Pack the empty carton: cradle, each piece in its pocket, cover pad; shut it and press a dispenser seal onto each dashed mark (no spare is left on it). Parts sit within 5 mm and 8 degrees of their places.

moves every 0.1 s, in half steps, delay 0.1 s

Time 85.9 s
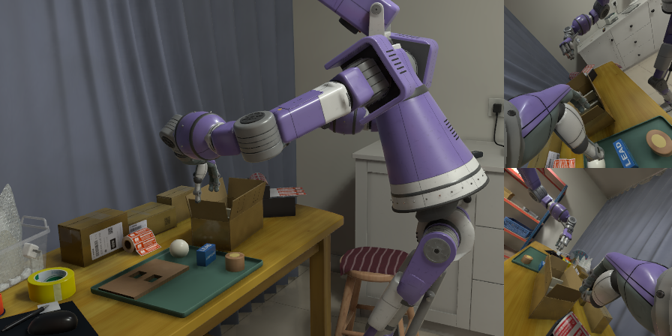C513 R515605774454582466435443451000t515542623i524550625m506550625r490541560e620583784 L462614674500600507458507409079t515500624i523406625m506406625r490460567e501560598

L497588491507498502500
L499584498
L500566500
L500544500
L501522502
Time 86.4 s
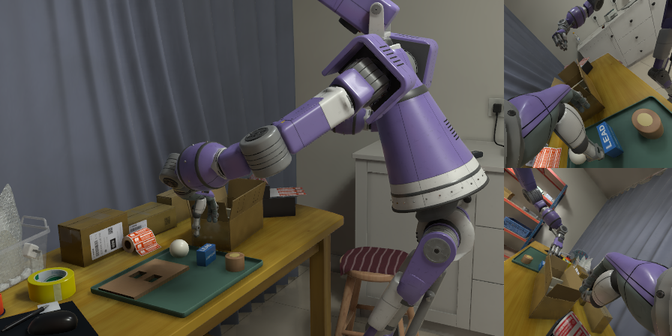C513 R515605774454582466435443451000t515542623i524550625m506550625r490541560e620583784 L461635671500599512459511409079t515500624i523406625m506406625r490460567e503568602

hold
hold
L500504500
L499530498500502500500
L500554500500504500500t500497500i500503500m500503500e498518524
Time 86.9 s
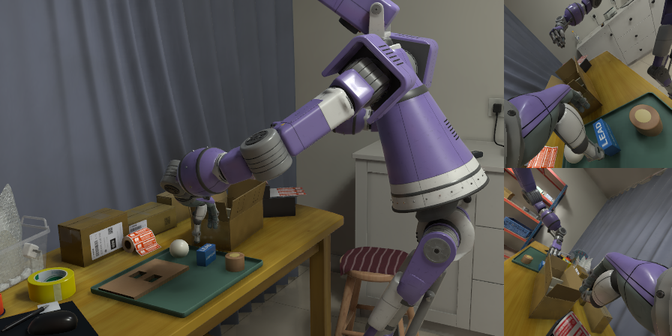C513 R515605774454582466435443451000t515542623i524550625m506550625r490541560e620583784 L461637671499599512459510409079t515500624i523406625m506406625r490460567e503570603

L500552500t500491500i500508500m500508500
L498536501t500488500i500512500m500512500
L502526499t500488500i500512500m500512500
L500514500t500499500i500501500m500501500r500500499
L499508498t500494500i500502500m500501499r500500498
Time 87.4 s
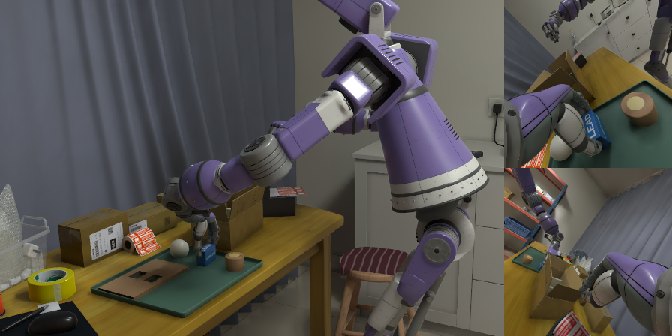C513 R515605774454582466435443451000t515542623i524550625m506550625r490541560e620583784 L461648672500599512457511410059t515491624i523417625m506417625r490460567e503573608

L499508498t501487499i500504500m500504499r500500497
Lt501485499i500507500m500507499r500500497
Lt501484498i499510499m500509499r500500497
Lm500510499r500500497
Lr500500497
L500498500t501484499r500500497
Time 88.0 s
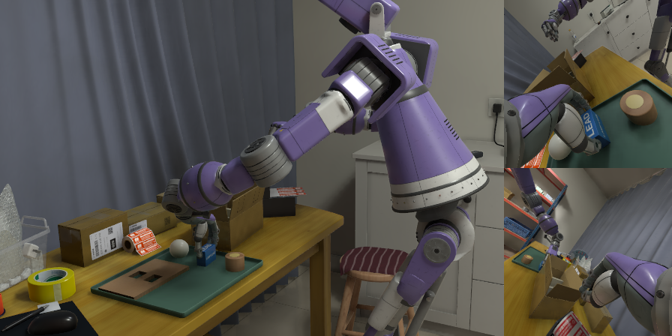C513 R515605774454582465435443451000t515542623i524550625m506550625r490541560e620583784 L461648671499599512458510410057t515489624i523417625m506417625r490460561e503574608

L500476500
L500446500499496498500m500508499r500499497
L500420500499482498500
L501408502501470496500
L503408503500466494500t501483498i500508500r500499499
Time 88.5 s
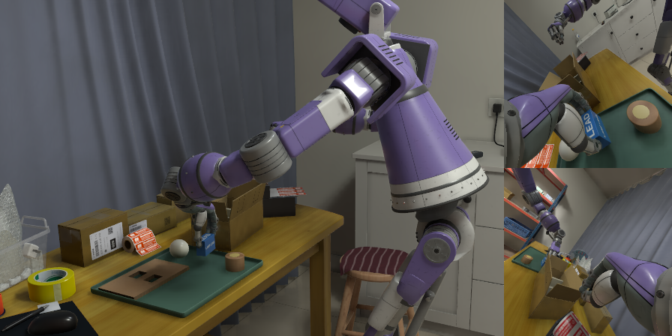C513 R515605774454582465435443451000t515542623i524550625m506550625r490541560e620583784 L461635671499599511466510406057t515489625i523418625m506417625r490459557e504566599

L502416506500464494500e508452457
L503416509502464493500e508450461
L504414511502464493500r500499499
L507426521500464494500
L509438533501464496500
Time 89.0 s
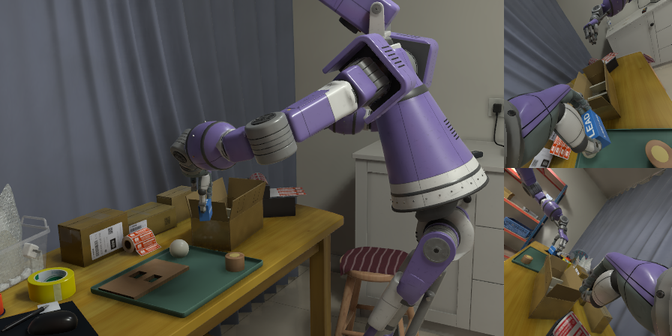C513 R515605774454582465435443451000t515542623i524550625m506550625r490541560e620583784 L462612674501599511500511401057t515489624i524417625m506417625r490458556e506554589

L518456551500462494500
L522476564500464494500
L524490576502464493500
L527496584502462493500
L529500590500462494500
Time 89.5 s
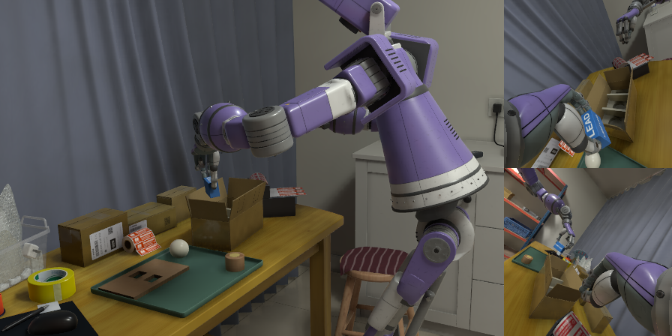C513 R515605774454582466435443451000t515542623i524550625m506550625r490541560e620583784 L467603690502599512534510407057t515489624i524417625m506417625r490457556e502555595

L529500590501462496500
L527500586501464496500
L527500586500462494500
L525500585501462496500e479532594
L528500588501464496500
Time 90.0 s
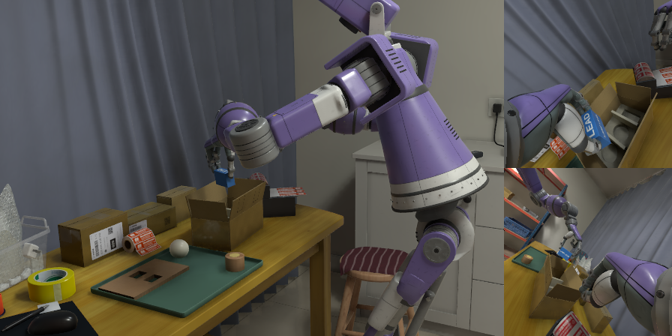C513 R515605774454582466435443451000t515542623i524550625m506550625r490541560e620583784 L475604715503599513565508425057t515489624i524417625m506417625r490457556e495566618

L528500588501464496500
L529504583501464496500
L525514574501464496500
L518530559499470496500
L514556542499482496500e518524553
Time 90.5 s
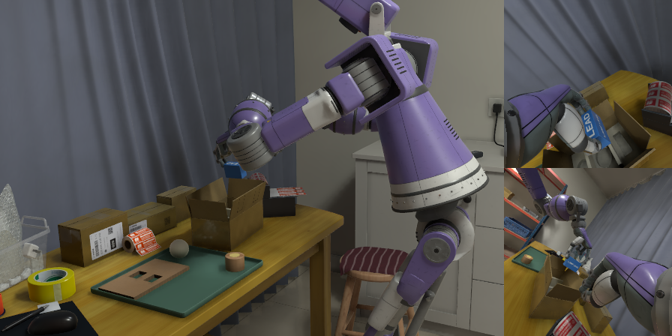C513 R515605774454582466435443451000t515542623i524550625m506550625r490541560e620583784 L482605735503599514585505448057t515489624i524417625m506417625r490457556e495572641

L508574525e518526521
L503576509e518528504
L501570502e518526496
L500546500e511518496
L500526500e508510497
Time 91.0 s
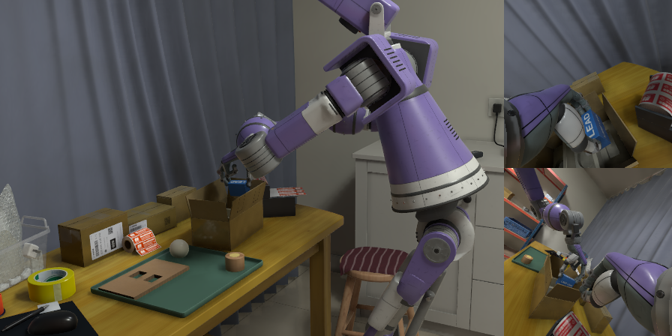C513 R515605774454582466435443451000t515542623i524550625m506550625r490541560e620583784 L484624742504599513589503455057t515489624i524417625m506417625r490457556e501580648

L500510500e504504499
Le499500498
hold
hold
L500534500
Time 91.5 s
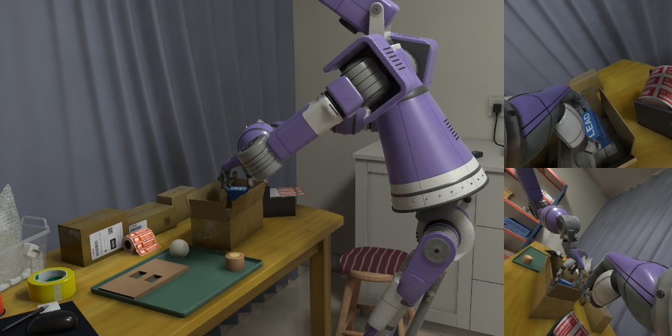C513 R515605774454582465435443451000t515542623i524550625m506550625r490541560e620583784 L484626742503599514589503455057t515489624i524417625m506417625r490457556e501581648

L498568501
L498570501
L498554501
L500536500
L499520498e502502499
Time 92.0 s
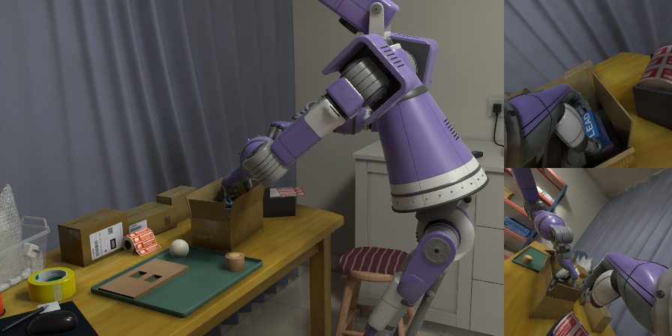C513 R515605774454582466435443451000t515542623i524550625m506550625r490541560e620583784 L484641742504599513589503455057t515489624i524417625m506417625r490457556e506586648

L494510496e497496497
L490506495499498503500
L496508501493500511500
L507512508485500518500
L510516509483500518500
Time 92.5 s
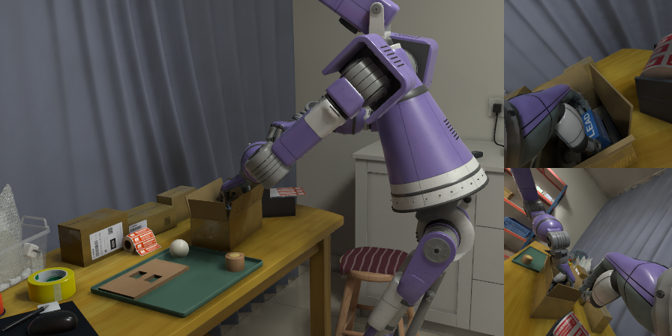C513 R515605774454582466435443451000t515542623i524550625m506550625r490541560e620583784 L482644742498600510589506455057t516489624i524417625m506417625r490457556e507586651

L510516509486500515500
L508514506491500510500t502483498
L505508502495500504500
hold
hold
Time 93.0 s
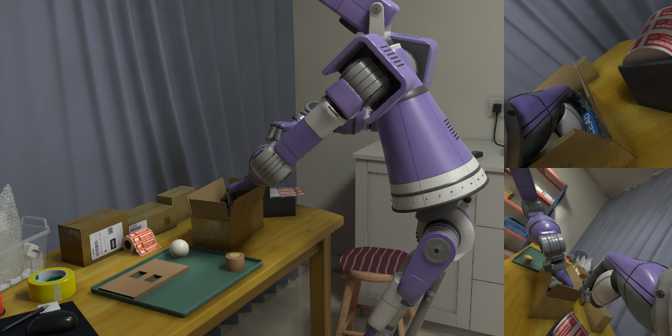C513 R515605774454582466435443451000t515542623i524550625m506550625r490541560e620583784 L484647743488599500588510454058t516490625i524417626m506417625r490457556e509587656

L500502500t501492500i499504500m500504500
Lt500501500i500501500m500501500
Li500499500m500499500
Lt500501500i500498500m500498500
Lt500501500i500498500m500497500
Lt500502500i500497500m500497500
Li500498500m500497500
Li500499500
L500490500m500498500
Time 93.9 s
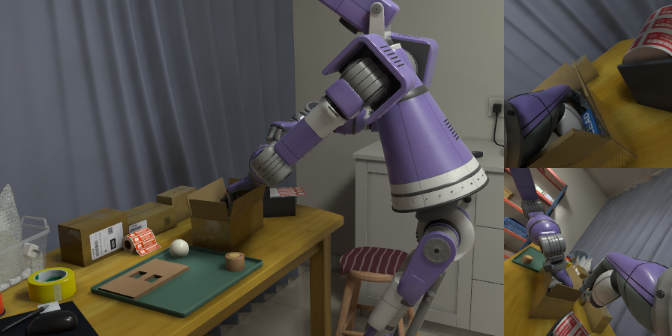C513 R515605774454582465435443451000t515542623i524550625m506550625r490541560e620583784 L484647743489599500588510454065t516493625i524413626m506414625r490457556e509587657

L500472500m500498500
L498444501m500499500r500500501e482480496
L498418501m500501500r500501505e473470496
L500402500498498501500t499502500i500498500m500499500r500503506e473466501
L502398499r500502507e475466507
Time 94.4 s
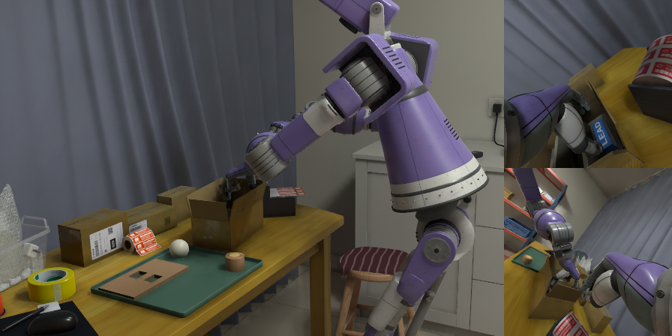C513 R515605774454582465435443451000t515542623i524550625m506550625r490541560e620583784 L484633743488599500588511455066t516493625i524413626m506413625r490458559e505583656

L499400492497494499500r500501505e476466504
L499410477497492499500r500500504e478468497
L498428452496490499500
L497462423496490499500
L494484403496490499500
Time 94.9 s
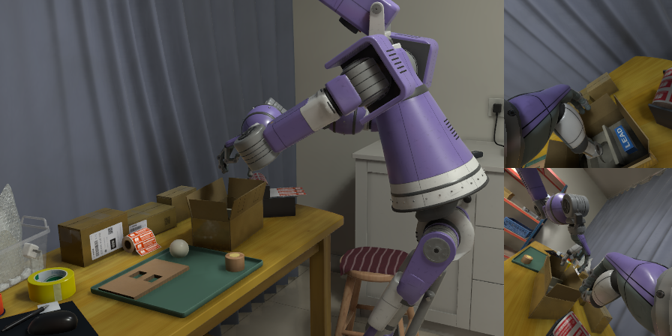C513 R515605774454582465435442451000t515542623i524550625m506550625r490541560e620583784 L484609735489599497591509460069t515495625i524411626m506411625r490460566e499575654

L495496398497490497500e490500417
L497502398497492497500e493496412
L497502399496492499500e499494411
L497500399496490499500e506490411
L497502399497490497500e511486408
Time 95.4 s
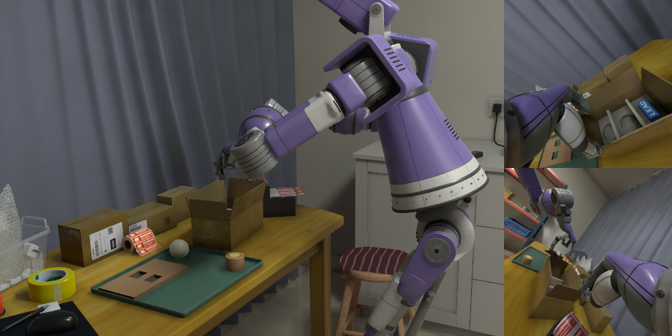C513 R515605774454582465435442451000t515542623i524550625m506550625r490541560e620583784 L483608704490599494595508469069t515495625i524411626m506411625r490460566e497574626

L495502398497492497500e514480406
L495500400496492499500e519474407
L497506399496492499500
L495516400497490499500
L496534408497490497500
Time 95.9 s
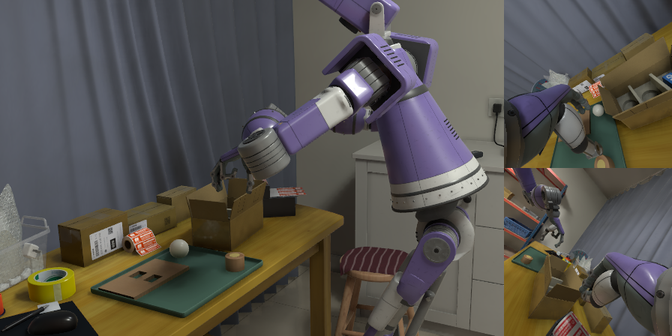C513 R515605774454582465435442451000t515542623i524550625m506550625r490541560e620583784 L482610676492599490597506477069t515495625i524411626m506411625r490460566e504567599

L497554423495490498500
L497572436496492499500
L499582448497492499500
L498580465498494501500e517508488
L498574482e509516501
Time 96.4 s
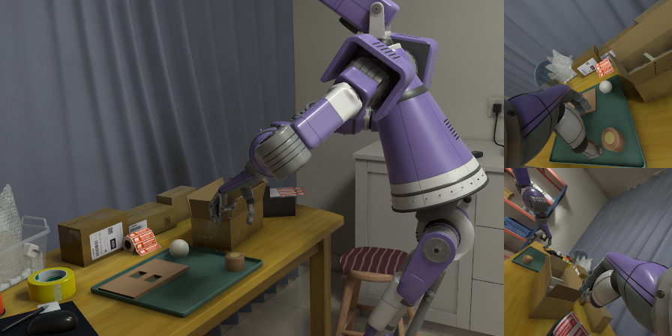C513 R515605774454582465435443451000t515542623i524550625m506550625r490541560e620583784 L481629659494599487599504484069t515495625i524411626m506411625r490460566e512565588

L500556494
L502534499
L500514500
hold
hold
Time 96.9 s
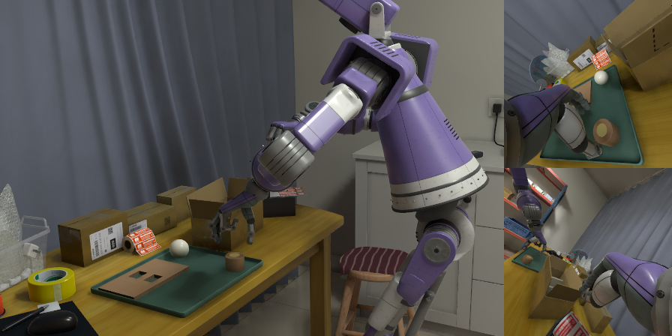C513 R515605774454582466435443451000t515542623i524550625m506550625r490541560e620583784 L481638658494599487599504484069t515495625i524411626m506411625r490460566e513568588

L500500500
hold
L500516500499498498500
L501544502
L501554502t500495500i500505500m500506500
L500546500t500489500i500511500m500511500
L500530500t500489500i500511500m500512500
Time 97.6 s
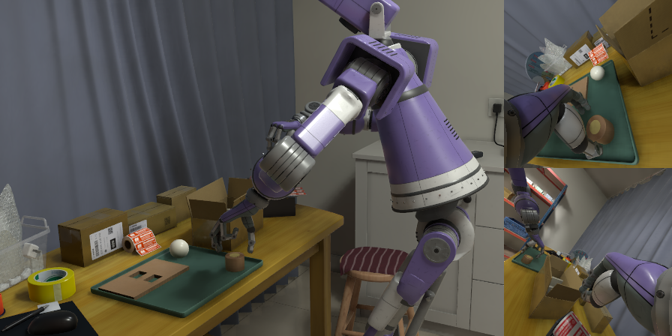C513 R515605774454582465435443451000t515542623i524550625m506550625r490541560e620583784 L481647659495599486599503485063t515493625i524414626m506415626r490460566e514573591

L500518500t500490500i500506500m500505500
L500510500t500497500i500505500m500505500
Lt500499500i500502500m500502500
Lt500494499i499504499m500505499r500500498
Lt501487498i499506499m500506498r500500497
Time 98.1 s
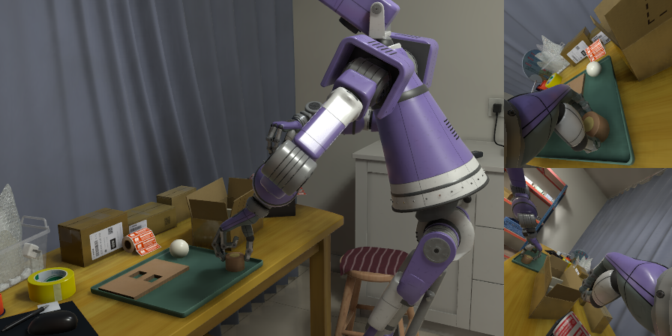C513 R515605774454582466435443451000t515542623i524550625m506550625r490541560e620583784 L481650659494599486599503485047t515485625i524423625m506424626r490460565e515574591

Lt501487498
Lt501485498i500508499m500508498r500500497
Lr500500497
L500488500
L500462500i499508499r500500497
L499430503502500499500e488464485
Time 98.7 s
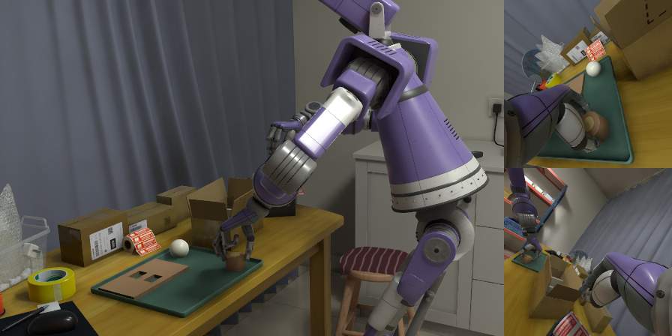C513 R515605774454582465435443451000t515542623i524550625m506550625r490541560e620583784 L481648659495599486599503485045t515484624i524424625m507424625r490460560e514572590

L499406504504500499500e485454482
L498398511506500498500r500499498e487458486
L496396520505500496500e484464495
L495398529505500496500
L496402537505500496500t502485498r500499499
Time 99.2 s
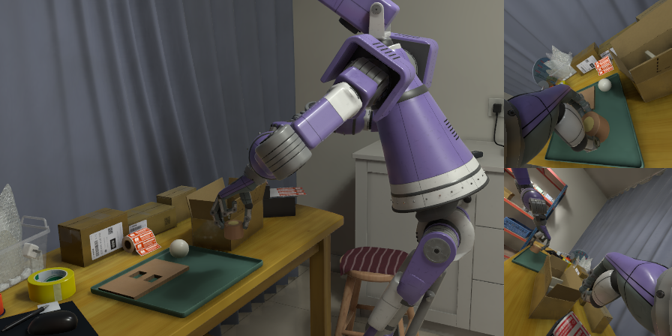C513 R515605774454582465435442451000t515542623i524550625m506550625r490541560e620583784 L481625661496599490599502485045t515484624i524424625m507424625r490459557e511563587

L495416553507500496500
L492434575508500497500
L491462590506500498500r500499499
L488484601505500496500e458532599
L489498603505500496500e466526598
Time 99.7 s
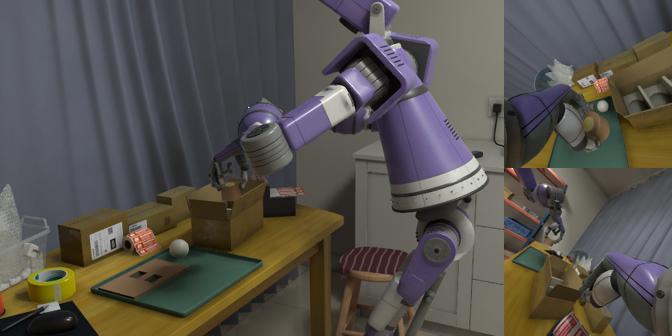C513 R515605774454582466435443451000t515542623i524550625m506550625r490541560e620583784 L479605681500600497599500485045t516484624i524424625m507425625r490457556e500567607

L490500605508500497500e473524600
L489500603508500497500e482518595
L489500603506500498500e488514595
L489506603506500500500e494510593
L491524596508500497500
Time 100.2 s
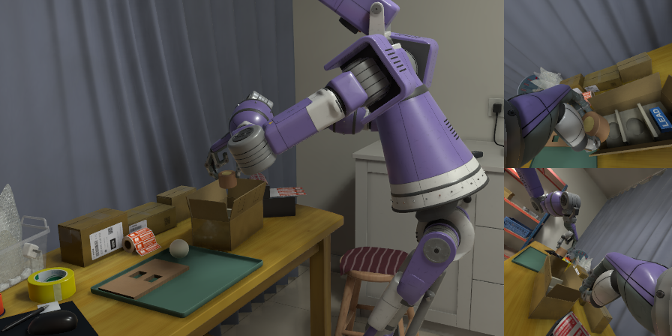C513 R515605774454582466435443451000t515542623i524550625m506550625r490541560e620583784 L476605711503600502599497485045t516484625i524424625m507425625r490457555e495572634

L494542574
L495564542
L497578516503500501500
L499578503
L502562499e513518494
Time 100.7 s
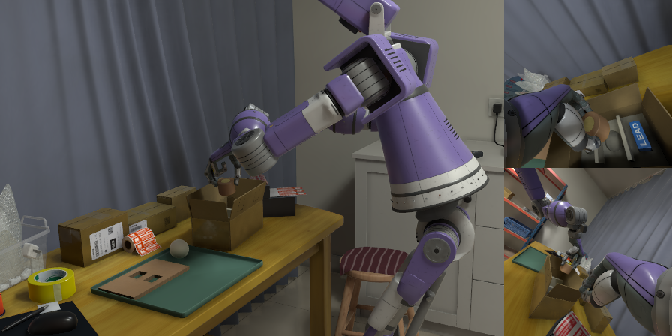C513 R515605774454582466435443451000t515542623i524550625m506550625r490541560e620583784 L475620725504600505599497485045t516484625i524424625m507425625r490457555e499579643

L502536499
L499516498
hold
L499500498
hold
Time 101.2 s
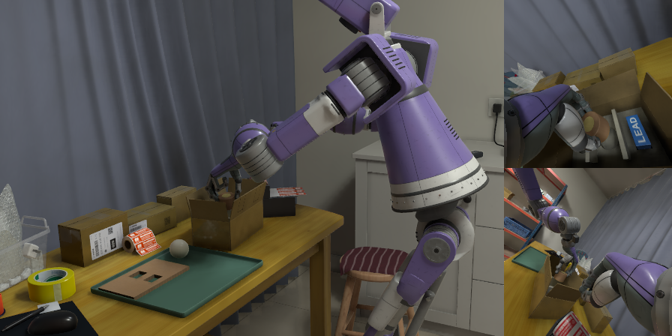C513 R515605774454582465435443451000t515542623i524550625m506550625r490541560e620583784 L475627725504600505599497485045t516484625i524424625m507425625r490457555e500580642

hold
L500536500
L500570500500498500500
L502572499
L500552500t500485498
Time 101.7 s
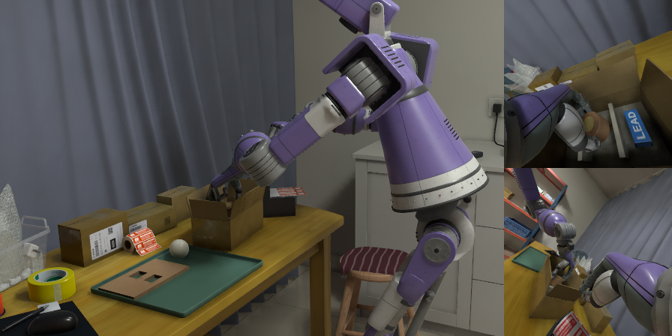C513 R515605774454582465435443451000t515542623i524550625m506550625r490541560e620583784 L475638725504600505599497485045t516484625i524424625m507425625r490457555e503584643

L499536498
L499520498
L498512494e498498494
L497504492498500501500
L499506498489500506500
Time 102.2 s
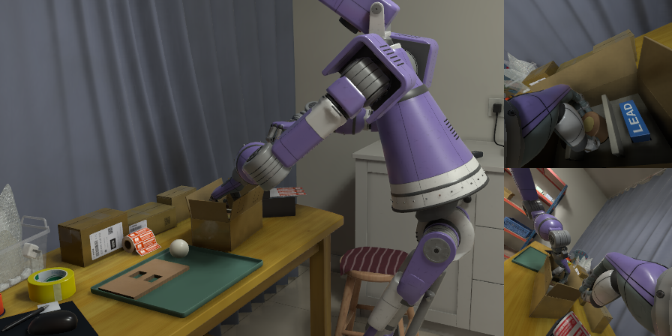C513 R515605774454582465435443451000t515542623i524550625m506550625r490541560e620583784 L474644724503600505599497485045t515484625i524424625m507425625r490457555e504585642

L504514507480500509500
L506518513479500512500
L506518513480500511500
L503512508486500507500
L501506504
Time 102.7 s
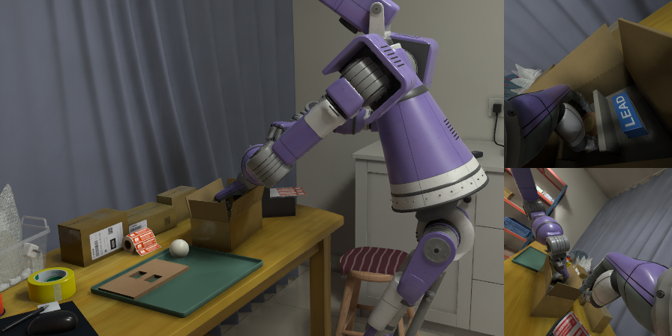C513 R515605774454582466435443451000t515542623i524550625m506550625r490541560e620583784 L475648725495599488599503486045t515484625i524424625m507425625r490457555e507586653

L501502502498500501500
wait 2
Lt501488498i499506499m500505499
Lt500496500i500502500m500502500
Lt500501500i500499500m500499500
Lt500501500i500499500m500499500
Lt500502500i500498500m500498500
Lt500502500i500497500m500498500
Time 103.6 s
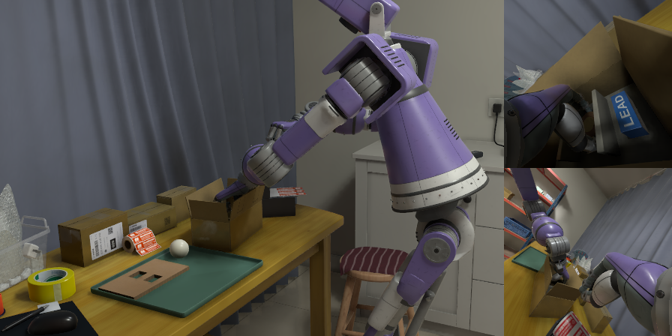C513 R515605774454582465435443451000t515542623i524550625m506550625r490541560e620583784 L475649725495599487599503485050t515487625i524422625m507422625r490457555e507586654

Lt500505500i500495500m500494500r500501502
Lt500503500m500495500r500501505
Lr500503506
Lr500502506
L500498500t500499500r500501505
L500482500r500500504
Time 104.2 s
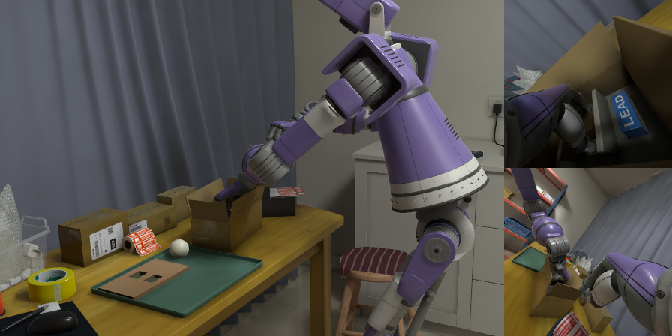C513 R515605774454582465435443451000t515542623i524550625m506550625r490541560e620583784 L475649725495599487599503485058t515490625i524418625m507417625r490460563e507586654

L500458500
L500430500e477476493
L500410500t500503500i500497500m500497500e471466495
L498400501498504501500t500507500i500492500m500492500
L498398501498512501500
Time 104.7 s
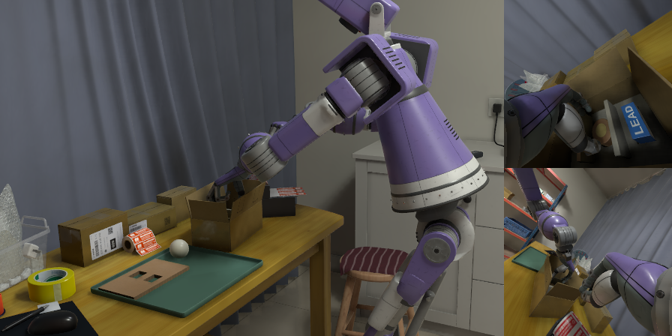C513 R515605774454582465435443451000t515542623i524550625m506550625r490541560e620583784 L475635725495599487599504486058t515490625i524417625m507417625r490460566e503581652

L496402493496522501500
L485410482494528502500
L467436460494532500500e467456440
L452468440496532499500e475462415
L441486427496530501500e485470401
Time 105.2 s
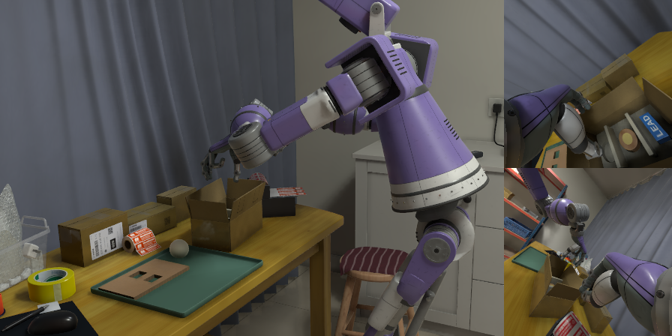C513 R515605774454582465435442451000t515542623i524550625m506550625r490541560e620583784 L470610719490598485592504462072t515496625i524410625m507410625r490460566e493569638

L438496424496530501500e496472402
L440502423496530501500e504474406
L438500424496528501500e507472411
L437506422496530501500e512472418
L439514426496530501500
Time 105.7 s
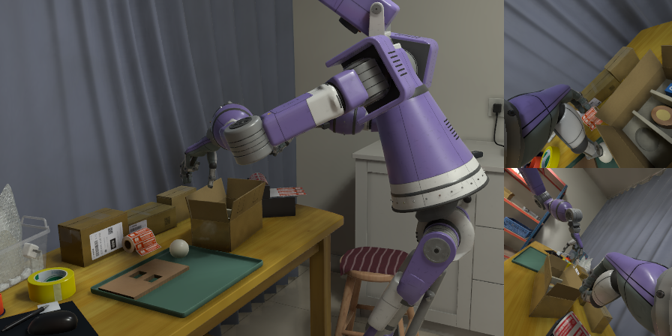C513 R515605774454582465435443451000t515542623i524550625m506550625r490541560e620583784 L453609698484597485578503437072t515496625i524410625m507410625r490460566e494561613

L451540438496530501500
L463566454496532501500
L478582472496530501500
L488590485496526501500
L496586495
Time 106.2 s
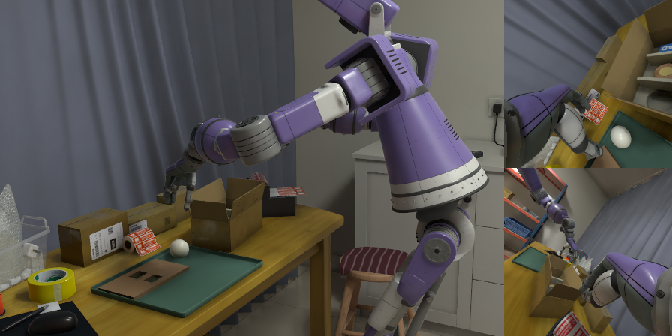C513 R515605774454582466435443451000t515542623i524550625m506550625r490541560e620583784 L442622685479597486558501419072t515496625i524410625m507409625r490460566e498561605

L499570498501504502500
L500544500
L500524500
L500508500
hold
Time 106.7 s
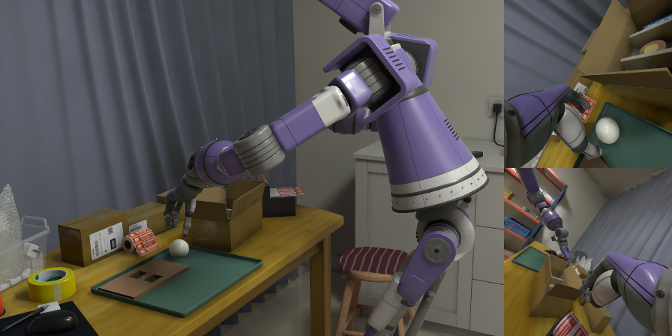C513 R515605774454582466435443451000t515542623i524550625m506550625r490541560e620583784 L441638684478597487553501415072t515496625i524410625m507409625r490460566e499568608

hold
L502504499500508500500
L504512499500516500500
L502530499500512500500e498500507
L502546499t500498500i500503500m500503500
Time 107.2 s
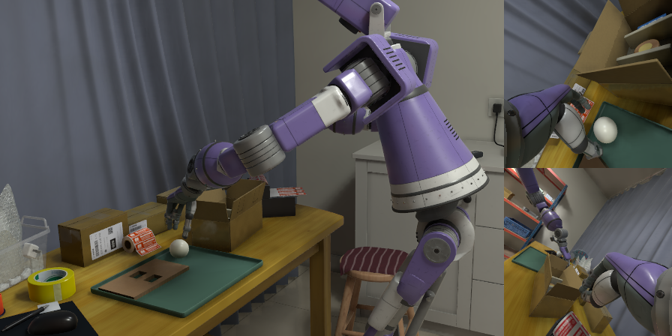C513 R515605774454582466435443451000t515542623i524550625m506550625r490541560e620583784 L442639684477597488548501412072t515496625i524410625m507409625r490460566e499567608

L500546500t500493500i500509500m500508500
L500538500t500489500i500512500m500512500
L500524500t500489500i500512500m500512500
L500516500t500490500i500505500m500505500
Lt500498500i500504500m500505500
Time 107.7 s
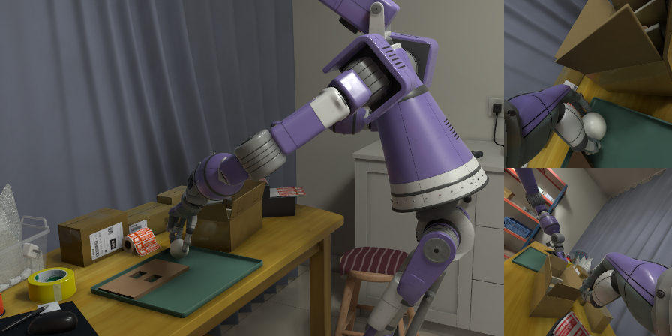C513 R515605774454582465435443451000t515542623i524550625m506550625r490541560e620583784 L442650684477597489546501411048t515486625i524423625m507422625r490460566e500571612

Li499502500m500502500
Lt502493499i499504500m500505499r500499498
Lt502486498i499506499m500506498r500500497
Lt502486498r500500497
Lt502484498i499508499m499508499r500500497
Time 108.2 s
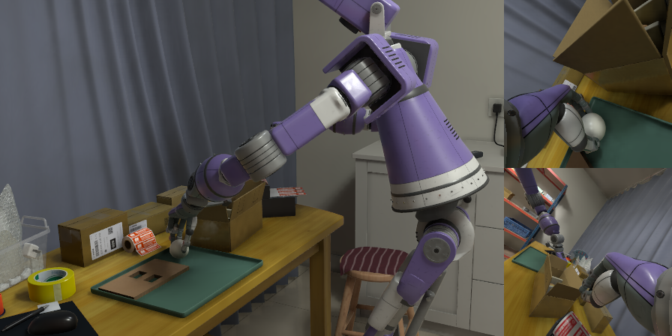C513 R515605774454582465435443451000t515542623i524550625m506550625r490541560e620583784 L442650685476597489546501411046t514485624i524424625m507424625r490460563e500571612

L501498497r500500497
L501476497t502485498r500500497
L500448500500496500500
L499420503500484500500t501485498m500508498r500499497
L499406503499472498500
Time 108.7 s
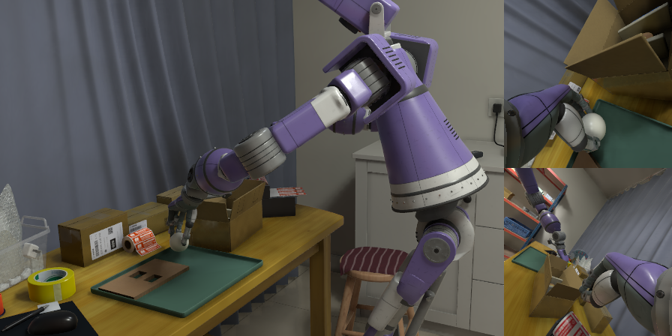C513 R515605774454582465435443451000t515542623i524550625m506550625r490541560e620583784 L442640684477597488551501414046t515485625i523425626m506424626r490459559e500568608

L498404501500466500500e490470489
L498408501500464500500t500485498r500499498
L499410503500464500500
L503408508500462500500
L514426516499464498500
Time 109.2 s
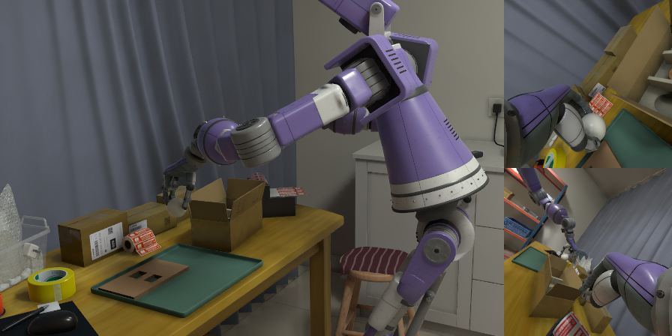C513 R515605774454582465435443451000t515542623i524550625m506550625r490541560e620583784 L442614685483597481577501436046t515485625i523425626m506424626r490458556e497561608

L526440527497464499500
L542464543497464499500
L556482559500464500500
L565494566500464500500e486518587
L567502566497464499500e492518594
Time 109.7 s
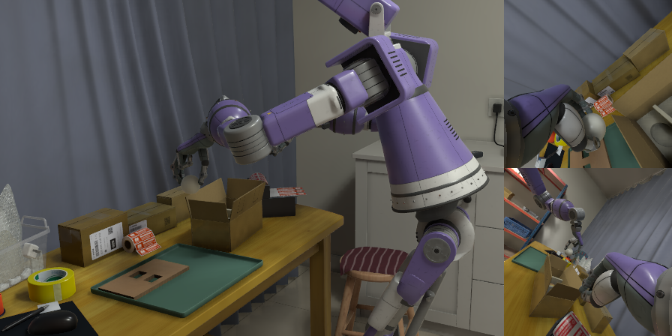C513 R515605774454582466435443451000t515542623i524550625m506550625r490541560e620583784 L455605697491597477594501466046t515485625i523425626m506424626r490458556e492564625

L561516560497466499500e502524592
L551532550498470501500e510530579
L534556533500482500500e515534550
L518572517500494500500e517534519
L506576506e517530507
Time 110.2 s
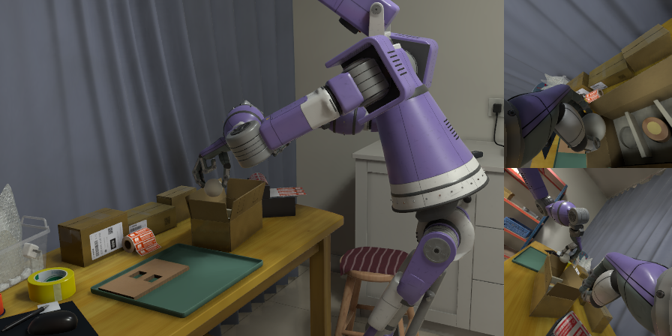C513 R515605774454582465435443451000t515542623i524550625m506550625r490541560e620583784 L467616709496597475599501487046t515485625i523425626m506424626r490458556e495572642

L503572501t499485498i500508499r499499500e515526501
L500546500
L500524500
L500510500
hold
